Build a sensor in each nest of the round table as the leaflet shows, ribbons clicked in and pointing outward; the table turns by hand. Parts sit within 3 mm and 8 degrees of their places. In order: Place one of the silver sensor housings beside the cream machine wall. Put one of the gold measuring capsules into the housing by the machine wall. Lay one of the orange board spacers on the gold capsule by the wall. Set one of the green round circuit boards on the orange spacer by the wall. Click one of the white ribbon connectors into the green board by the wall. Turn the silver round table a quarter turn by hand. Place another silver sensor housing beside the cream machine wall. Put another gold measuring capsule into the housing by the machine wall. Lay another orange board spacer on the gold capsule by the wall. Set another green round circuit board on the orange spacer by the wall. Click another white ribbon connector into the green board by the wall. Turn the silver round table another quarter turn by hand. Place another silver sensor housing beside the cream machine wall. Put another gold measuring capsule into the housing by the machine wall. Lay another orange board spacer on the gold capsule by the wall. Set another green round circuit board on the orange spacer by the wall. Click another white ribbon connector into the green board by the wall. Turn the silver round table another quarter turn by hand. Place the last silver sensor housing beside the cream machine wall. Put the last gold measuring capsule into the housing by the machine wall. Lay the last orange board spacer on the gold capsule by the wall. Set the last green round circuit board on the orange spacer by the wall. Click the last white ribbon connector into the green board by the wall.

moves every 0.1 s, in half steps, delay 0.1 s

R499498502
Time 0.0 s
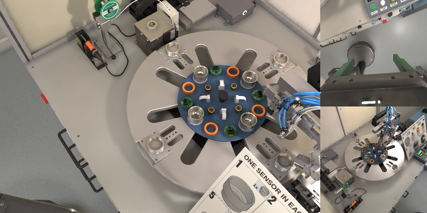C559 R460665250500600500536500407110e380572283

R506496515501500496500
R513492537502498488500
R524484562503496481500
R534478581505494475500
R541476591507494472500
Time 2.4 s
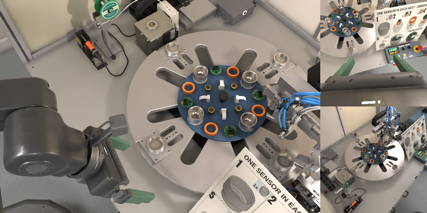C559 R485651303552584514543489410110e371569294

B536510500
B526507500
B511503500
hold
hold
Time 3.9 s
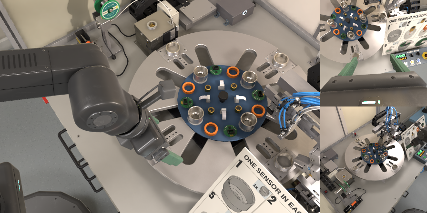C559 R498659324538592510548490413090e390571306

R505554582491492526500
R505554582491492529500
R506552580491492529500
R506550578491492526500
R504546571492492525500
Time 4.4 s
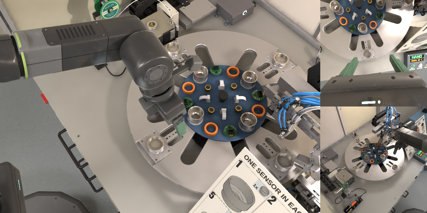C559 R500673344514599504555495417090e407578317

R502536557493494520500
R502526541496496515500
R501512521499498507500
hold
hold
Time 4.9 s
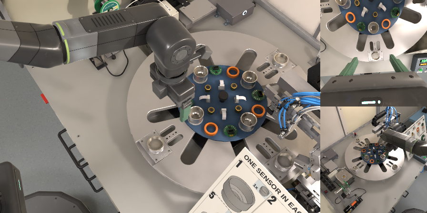C559 R501680356500600500559500419090e419586328

hold
R518514510500500500472
R536530522
R553546533
R562554538
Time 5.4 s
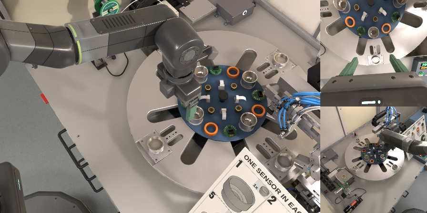C559 R508686361499600500559500419082e427593333

R560564534
R548570527
R528566516
R509552505
R500528500
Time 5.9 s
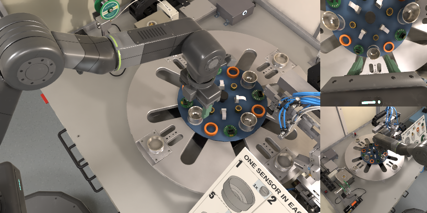C559 R519703367499600499559500419062e438606339

hold
hold
hold
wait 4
R497512497
R497526497
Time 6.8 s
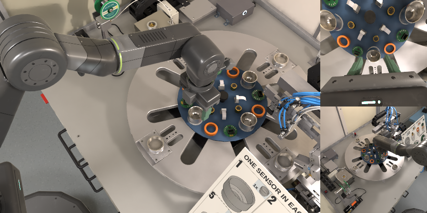C559 R519706367500600500559500419062e440608340

R498530499
R498524499
R498516499
R498510499
hold
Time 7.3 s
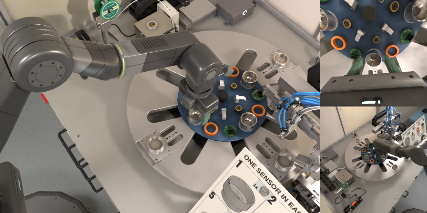C559 R519712367500600500559500419062e441610341

hold
R498498499501500498460
R498498499501500498460
R498498499500500500460
hold
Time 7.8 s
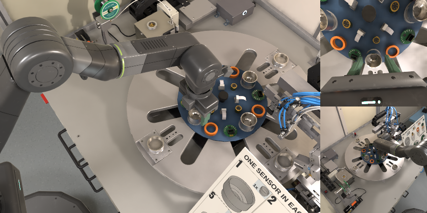C559 R519713367500600500559500419056e441610341

R498498499500500500460
R498498499500500500490
R498494499500500500490
R497476497500500500490
R491456492
R465452473
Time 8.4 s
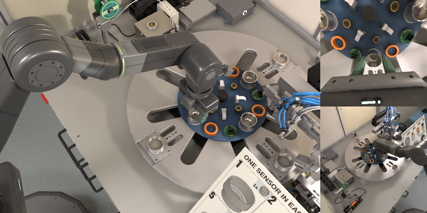C559 R519710367500600500559500419046e439607340

R436460455
R418474442
R413490438
R413500438
R420506444
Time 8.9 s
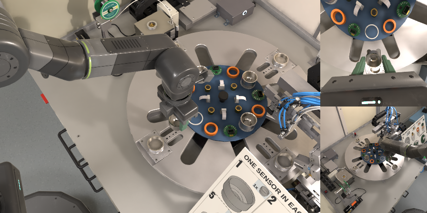C559 R500703353501600500559500419046e425590330

R442516457
R466524475
R485518490
hold
hold
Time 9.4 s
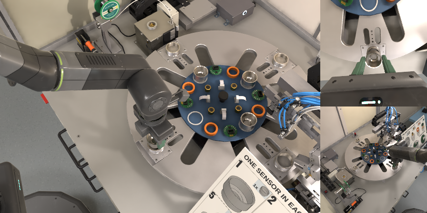C559 R489708345500600500559500419046e422588327

hold
R498498499
R498502499
R500506500
R500508500
R498510499
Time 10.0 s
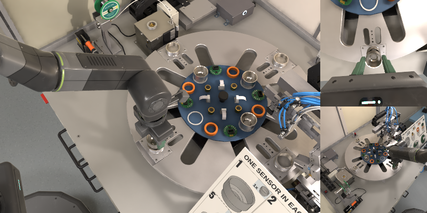C559 R489709346500600500559500419046e422588328

R498510499
R498508499
R498508499
R498508499
R498506499
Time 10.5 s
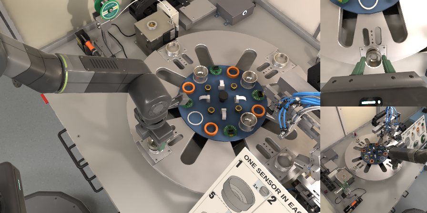C559 R489712345500600500559500419046e424590329

R498504499
R498502499500502500511
hold
hold
hold
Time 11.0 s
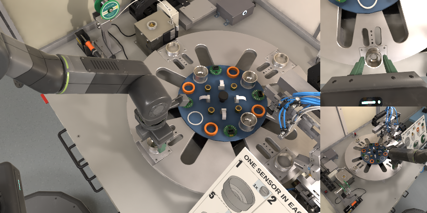C559 R489713345500600500558500419057e424590329

hold
hold
R502474501
R511450506500500500476
R536450522
R565468541
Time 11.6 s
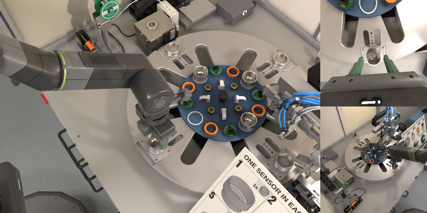C559 R493705348500600500558500419057e423589328

R581486552
R586494556501498498500
R586498556
R587498554
R586500553
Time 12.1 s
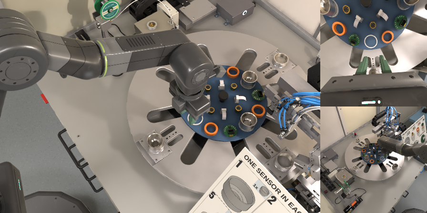C559 R514704362500600500559500419033e434600335

R578504550
R557516537
R535526521
R515518510
hold
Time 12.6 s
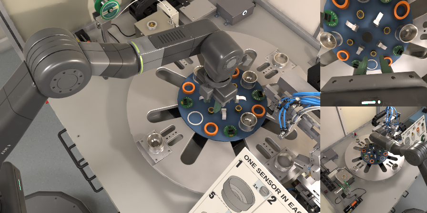C559 R531708372500600500559500419033e447620343

hold
hold
R498512499
R498526499
R498528499
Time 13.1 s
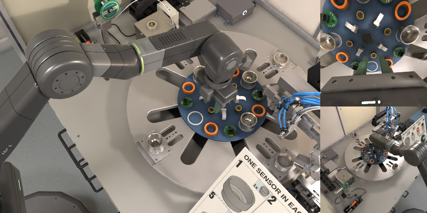C559 R531710372500600500559500419033e448620344

R498522499
R497516497
R498508499
R498502499
hold
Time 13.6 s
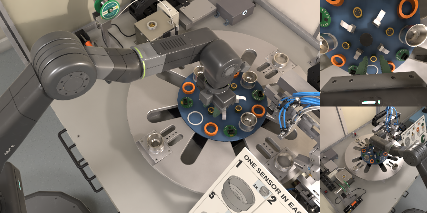C559 R531715372500600500559500419033e449622344

hold
R498498499500500500467
hold
hold
hold
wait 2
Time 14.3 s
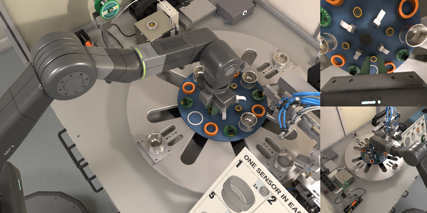C559 R531715372500600500559500419018e449622344

R498494499
R498478499
R495460496
R482444487
R464440478
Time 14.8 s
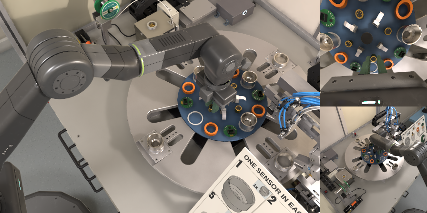C559 R530709372500600500559500419018e448620344

R441456464
R425480453
R419492448
R417498447
R417500447
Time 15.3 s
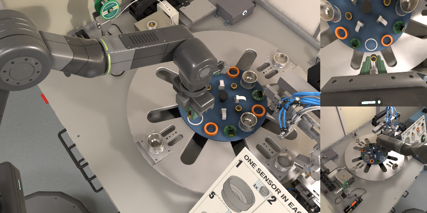C559 R510702359501600500559500419018e432598334

R419498448
R422498450
R429502454
R447512467
R468520479
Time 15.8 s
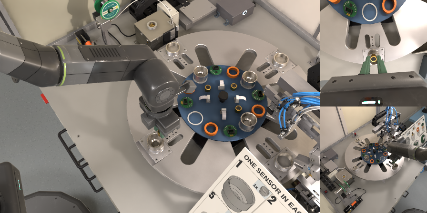C559 R491703347501600500559500419018e421587327

R485514490
hold
hold
hold
R497502500
R497506500
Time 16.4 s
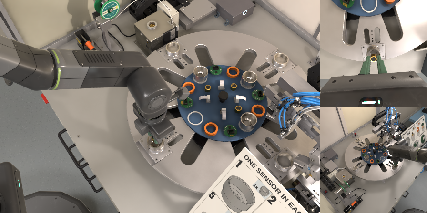C559 R489705345500600500559500419018e420587327

R498508499
R498510499
R498510499
R498510499
R498510499
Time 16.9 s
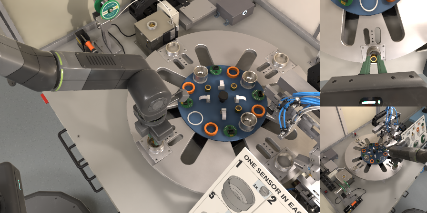C559 R489708345500600500559500419018e422588328

R498506499
R498504499500502500512
hold
hold
hold
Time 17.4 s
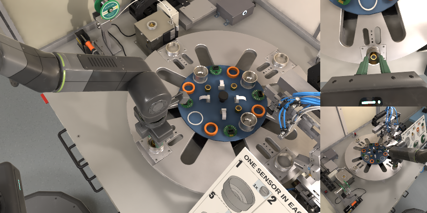C559 R489710345500600500558500419030e423588328

hold
hold
R504478511
R514460527500498500524
R528468554
R540486580
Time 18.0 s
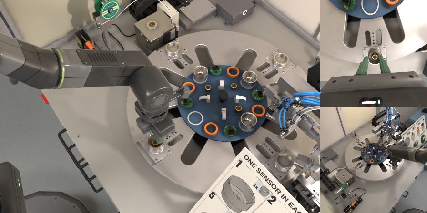C559 R491705348500600500559500419030e422588328

R549496595
R550498596
R549498595
R549498595
R550500593
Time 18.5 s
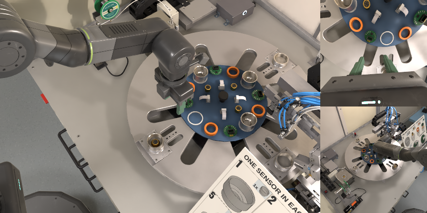C559 R504704373500600499559500419054e429599341

R548504586
R533516564
R519524539
R510516516
hold
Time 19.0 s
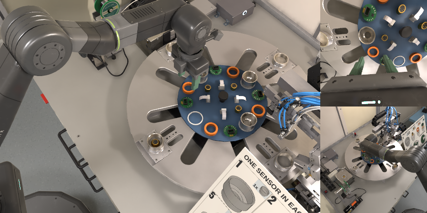C559 R515708394500600499559500419054e438616354

R497498497
R497498497
R498502499
R500516497
R499528494
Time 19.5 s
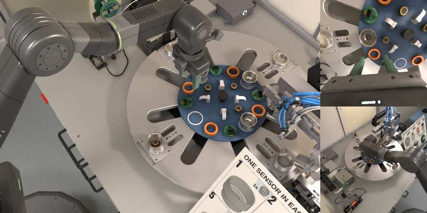C559 R515708394500600500559500419054e438616354

R498532496
R498528499
R498520499
R500510497
hold
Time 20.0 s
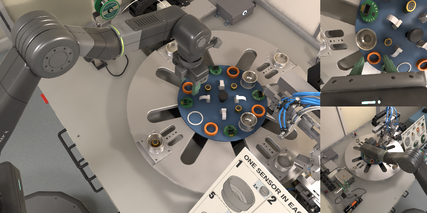C559 R515716394500600500559500419054e439619355

hold
R498498499500500500460
R498498499500500500460
R498498499500500500460
hold
R497498497501500498460
R497500497501500498490
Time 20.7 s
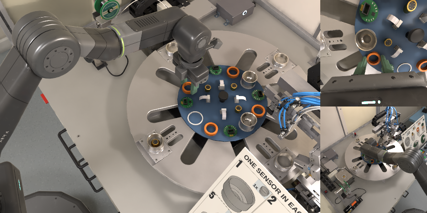C559 R515716394500600500559500419039e439620355

R498494499500500500490
R500478497502500501490
R498458493
R486440476500500500500
R473438454
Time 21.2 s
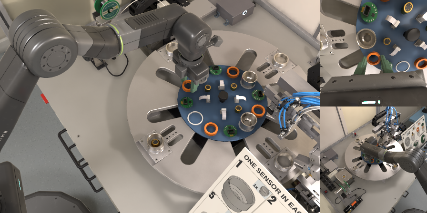C559 R514710393500600501559501419039e437614352

R462458430
R455484413
R452496408
R449498408
R449498408
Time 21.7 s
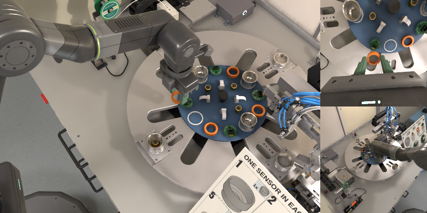C559 R505703375500600501559500419039e430600342

R450500409
R452500411
R456502419
R466512441
R478520461
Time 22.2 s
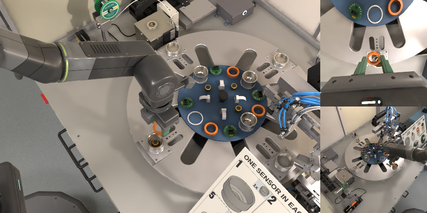C559 R492704350500600501559501419039e421588329

R490514481
hold
hold
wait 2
R500500500
R500504500
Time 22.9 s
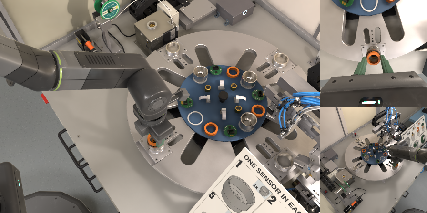C559 R489707345500600500559500419039e421587327

R498506499
R498508499
R497508500
R497508500
R498506499
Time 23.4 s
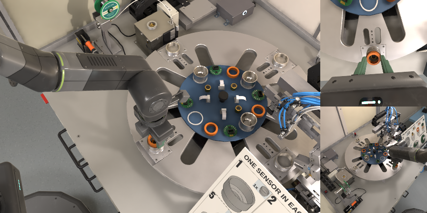C559 R489709346500600500559500419039e422588328

R498504499500502500513
R498500499
hold
hold
hold
